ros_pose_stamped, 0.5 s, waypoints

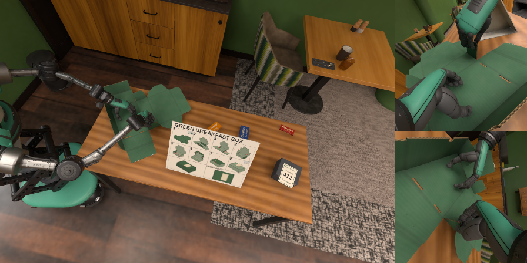R 698 -251 68, 46 -13 -88, 1 99 -14, 0, tips 15 41 124, 19 54 125, 4 52 125, -12 49 121, -28 50 109. L 606 -113 19, -5 -31 -95, -95 30 -5, 59, tips 16 -10 124, 21 -82 126, 4 -85 125, -12 -92 121, -28 -92 108. Base. Camera 566 -849 1065, 31 38 -87, 86 -51 9
right_pose: {position: {x: 0.6980, y: -0.2512, z: 0.0677}, orientation: {x: -0.009, y: 0.970, z: -0.070, w: 0.234}}
right_gripper: {position: 0.0000}
right_thumb: {thumb_x: 0.0152, thumb_y: 0.0405, thumb_z: 0.1236}
right_index: {index_x: 0.0192, index_y: 0.0539, index_z: 0.1249}
right_middle: {middle_x: 0.0037, middle_y: 0.0518, middle_z: 0.1248}
right_ring: {ring_x: -0.0118, ring_y: 0.0489, ring_z: 0.1215}
right_little: {little_x: -0.0280, little_y: 0.0503, little_z: 0.1092}
left_pose: {position: {x: 0.6062, y: -0.1126, z: 0.0195}, orientation: {x: 0.579, y: -0.800, z: 0.115, w: 0.113}}
left_gripper: {position: 0.0592}
left_thumb: {thumb_x: 0.0165, thumb_y: -0.0096, thumb_z: 0.1245}
left_index: {index_x: 0.0210, index_y: -0.0822, index_z: 0.1256}
left_middle: {middle_x: 0.0042, middle_y: -0.0853, middle_z: 0.1248}
left_ring: {ring_x: -0.0120, ring_y: -0.0919, ring_z: 0.1209}
left_little: {little_x: -0.0277, little_y: -0.0917, little_z: 0.1082}
base: {forward: 0.0000, left: 0.0000, turn_left: 0.000}

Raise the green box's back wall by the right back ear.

right_pose: {position: {x: 0.6579, y: -0.2471, z: 0.0611}, orientation: {x: -0.003, y: 0.945, z: -0.076, w: 0.319}}
right_thumb: {thumb_x: 0.0188, thumb_y: 0.0685, thumb_z: 0.1089}
right_index: {index_x: 0.0198, index_y: 0.0362, index_z: 0.1167}
right_middle: {middle_x: 0.0044, middle_y: 0.0440, middle_z: 0.1206}
right_ring: {ring_x: -0.0114, ring_y: 0.0460, ring_z: 0.1202}
right_little: {little_x: -0.0279, little_y: 0.0502, little_z: 0.1092}
left_pose: {position: {x: 0.6065, y: -0.1129, z: 0.0078}, orientation: {x: 0.580, y: -0.799, z: 0.114, w: 0.113}}
left_gripper: {position: 0.0659}
left_thumb: {thumb_x: 0.0154, thumb_y: -0.0073, thumb_z: 0.1243}
left_index: {index_x: 0.0210, index_y: -0.0873, index_z: 0.1256}
left_middle: {middle_x: 0.0042, middle_y: -0.0884, middle_z: 0.1248}
left_ring: {ring_x: -0.0126, ring_y: -0.0902, ring_z: 0.1214}
left_little: {little_x: -0.0278, little_y: -0.0923, little_z: 0.1083}
base: {forward: 0.0000, left: -0.0001, turn_left: 0.000}
